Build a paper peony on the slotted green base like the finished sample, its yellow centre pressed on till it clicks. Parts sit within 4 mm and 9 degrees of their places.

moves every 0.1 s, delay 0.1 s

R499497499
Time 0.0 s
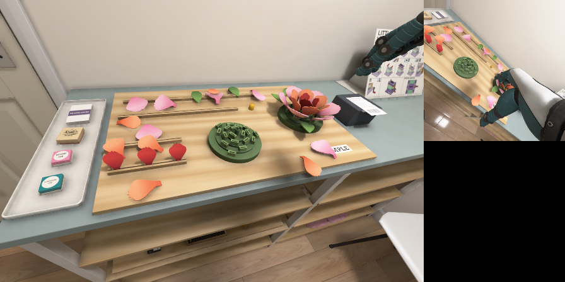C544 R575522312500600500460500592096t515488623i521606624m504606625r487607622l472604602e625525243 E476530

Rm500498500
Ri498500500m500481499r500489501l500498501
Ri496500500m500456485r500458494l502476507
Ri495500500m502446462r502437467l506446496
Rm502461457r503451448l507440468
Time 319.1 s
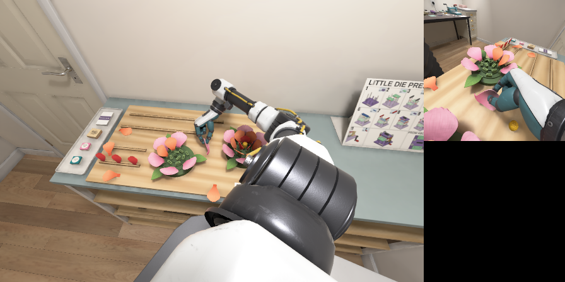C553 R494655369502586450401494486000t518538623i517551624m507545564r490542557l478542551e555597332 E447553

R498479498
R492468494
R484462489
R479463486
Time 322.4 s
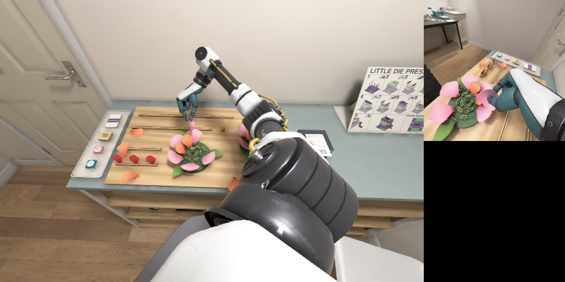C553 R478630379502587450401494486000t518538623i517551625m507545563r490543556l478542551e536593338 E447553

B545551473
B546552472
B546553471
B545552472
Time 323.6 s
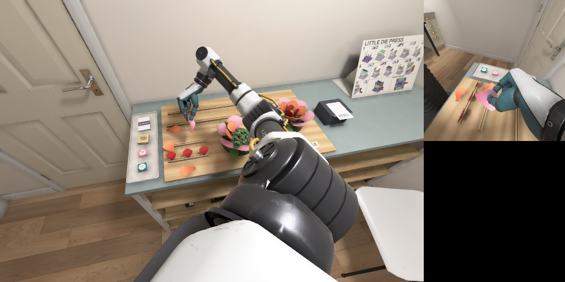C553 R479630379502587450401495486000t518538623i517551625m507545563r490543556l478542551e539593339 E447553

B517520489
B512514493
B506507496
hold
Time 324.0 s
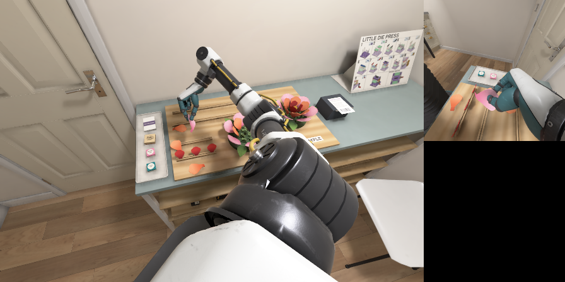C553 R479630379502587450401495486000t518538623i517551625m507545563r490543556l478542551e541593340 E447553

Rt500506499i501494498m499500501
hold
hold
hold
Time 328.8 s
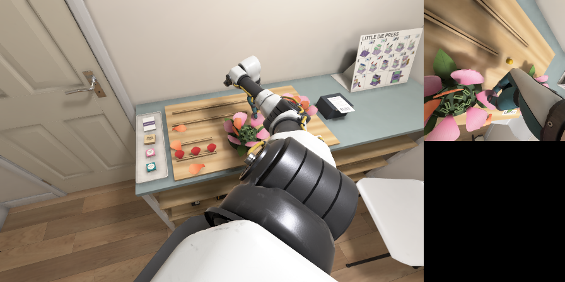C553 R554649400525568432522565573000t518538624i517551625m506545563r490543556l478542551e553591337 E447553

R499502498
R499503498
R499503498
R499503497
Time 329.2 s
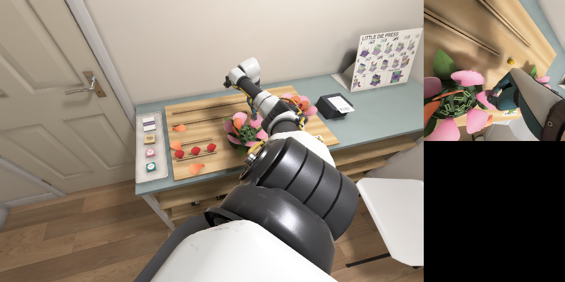C553 R554651401525568432522565573000t518538624i517551625m506545563r490543556l478542551e552591337 E447553

R499502497
R500501497
hold
hold
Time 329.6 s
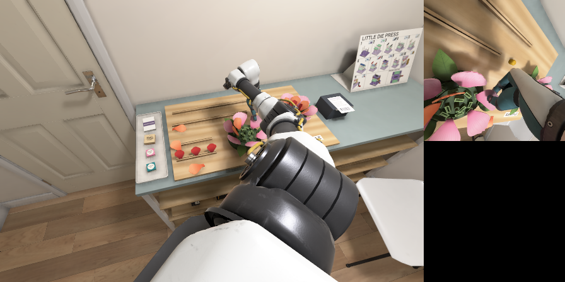C553 R554652400525568432522565573000t518538624i517551625m506545563r490543556l478542551e551592336 E447553

hold
Rt500504499i500497499
Rt500501500i500499500
Rt500498500i500502500
Rt500496500i500504500
Rt500492500i499513500m500499503r500499502l500499501
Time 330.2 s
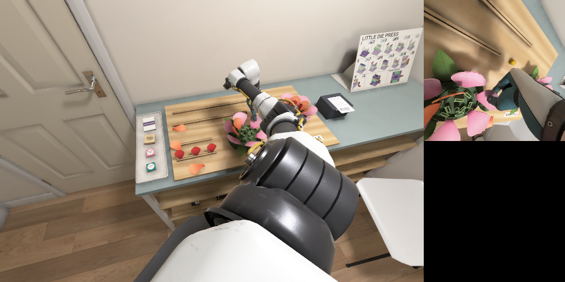C553 R554652400525568432522565573000t518536625i517551625m506545563r490543556l478542551e551592336 E447553

Rt498492499i498516499m500500506r500498505l500499504
R499497498t497497500i498512500m500499504r500499504l500499503
Rt498501500i499503500m500499506r500497504l501499505
Ri500498500m500499505r500498504l501499504
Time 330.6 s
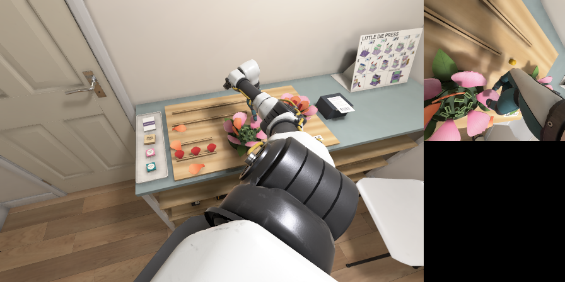C553 R554652400525568432522565573011t516529624i515566626m506544568r490542561l478540555e551592336 E447553

Rm500500505l501499504
Rr500500502l500500502
Rr500500502
hold
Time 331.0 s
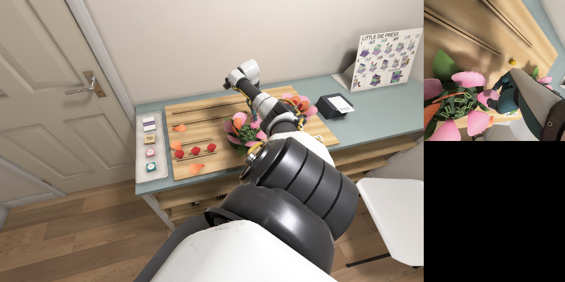C553 R554652400525568432522565573008t516531625i515563625m506543574r490539565l478539559e551592336 E447553

R500498499r500501501
R501497503500501500500
R500493507499501499500t499494500i499506500
R495480511t499489500i499511500
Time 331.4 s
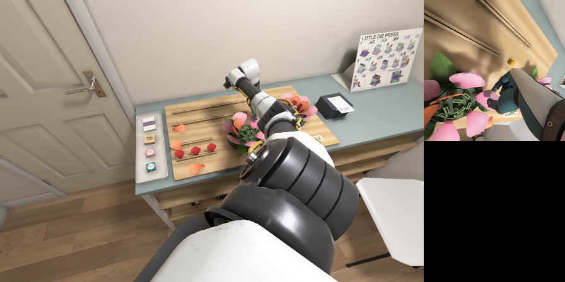C553 R554651402525568431523565572010t515529625i515564625m506543574r490540566l478539559e546592338 E447553

R491466512500498501500
R488459506499494506500i500505500
R487461496495489510500
R484471486492484514500
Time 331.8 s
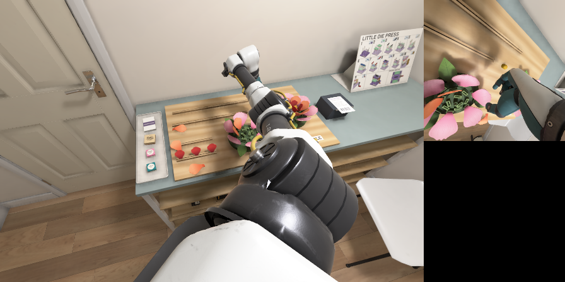C553 R550637406526568431513569572024t514520625i515574625m506543574r490540566l478539559e545587341 E447553

R482482480490481516500
R482489479490481515500
R485492481491484513500
R490495487495490508500
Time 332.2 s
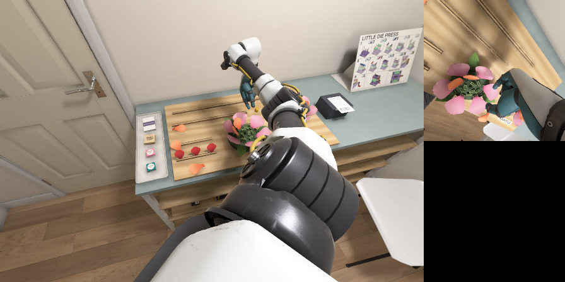C553 R543632399530564429481577561024t514520625i515573625m506543574r490540566l478539559e553583341 E447553

hold
hold
hold
hold
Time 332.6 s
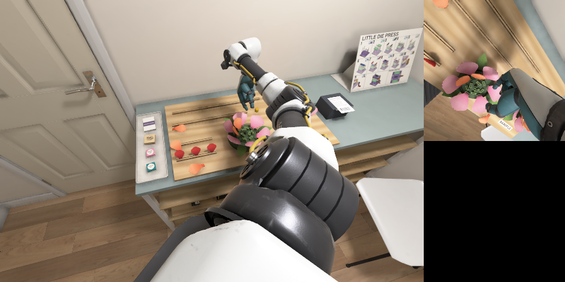C553 R542632398531564429477577559024t514520625i515574625m506543574r490540566l478539559e554583340 E447553

B499498506
B496493517
R500498498 B494488530
B492484541
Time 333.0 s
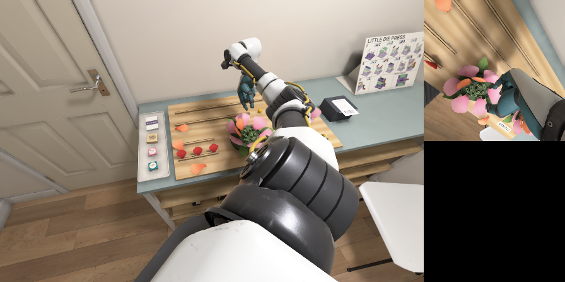C553 R543632398531564429477577559024t514520625i515573625m506543574r490540566l478539559e555583341 E447553

B490479551
B488475559
B487473566
B486471571
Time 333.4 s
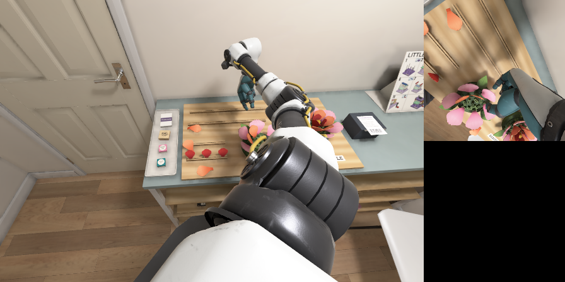C553 R542632398531564429477577559024t514520625i515573625m506543574r490540566l478539559e554583341 E447553

R499498497500500500500 B485470575
R499498498 B485469577
R499498498 B486469576
B487470572
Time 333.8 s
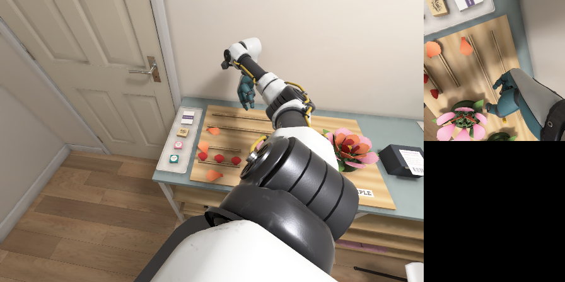C553 R542632398531564429477577559024t514520625i515573625m506543574r490540566l478539559e554583341 E447553

B487473567
B488476561
B490479553
B492483542
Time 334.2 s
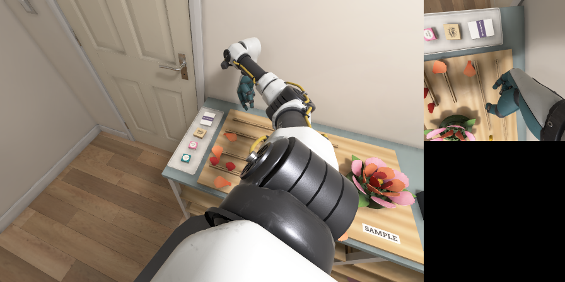C553 R542632397531564429477577559024t514520625i515573625m506543574r490540566l478539559e554583340 E447553

B493487531
B496492519
B499497508
hold
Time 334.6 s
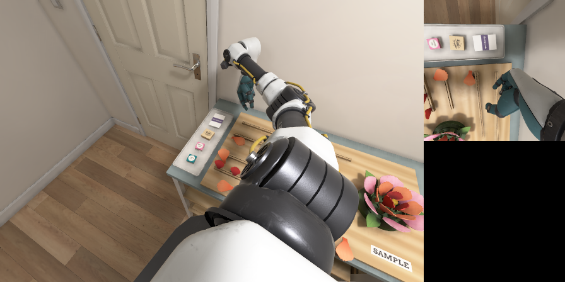C553 R542632397531564429477577559024t514520625i515574625m506543574r490540566l478539559e554583340 E447553

hold
hold
hold
hold
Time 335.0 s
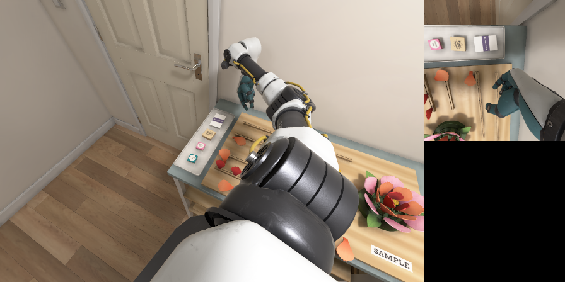C553 R542632398531564429477577559024t514520625i515573625m506543574r490540566l478539559e554583340 E447553

hold
hold
hold
hold
R493503492497494506500
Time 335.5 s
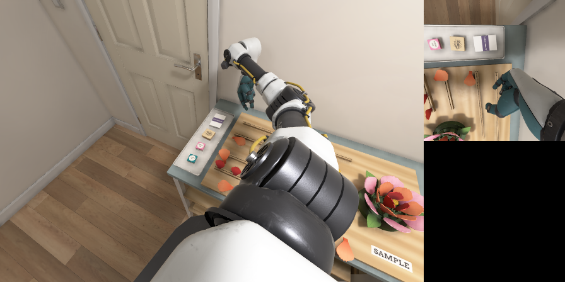C553 R542632398531564429477577559024t514520625i515573625m506543574r490540566l478539559e554583340 E447553

R486507486494487513500
R481511480493482518500
R479511477493480521500
R478511475492479523500
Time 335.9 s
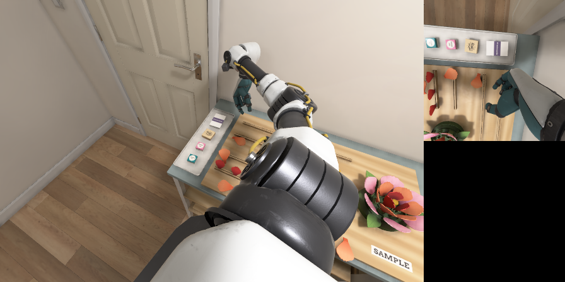C553 R536636392532564430452575546024t514520625i515574625m506543574r490540566l478539559e557583339 E447553

R477511473492479524500
R477512472493479524500
R478511471494480524500
R478511469495480525500
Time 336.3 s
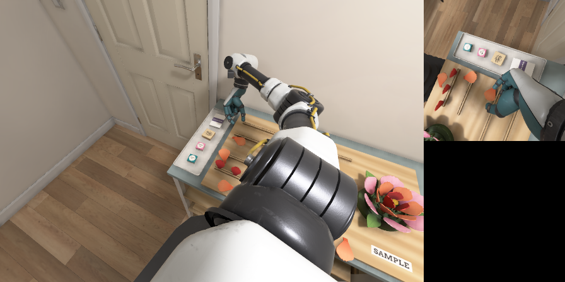C553 R527641382532567433420557520024t514520625i515574625m506543574r490540566l478539559e560584337 E447553

R479510468495481525500
R480510467496481525500
R480512466496482526500
R482518467497483525500
